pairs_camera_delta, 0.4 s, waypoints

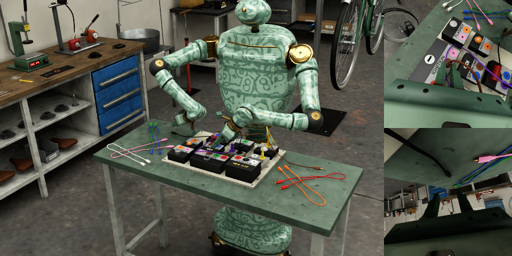R -75 -24 2248, -46 25 85, -80 29 -53, 40. L 101 73 1940, -60 63 48, 25 -43 87, 11. Base. Camera 1877, -5 -90 -43

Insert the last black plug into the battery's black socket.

R: position x=+0 y=+1 z=+0 rotation rx=-0.1 ry=+0.0 rz=-0.2 | L: position x=-16 y=+13 z=+10 rotation rx=+0.8 ry=+0.1 rz=-0.8 grip=-11
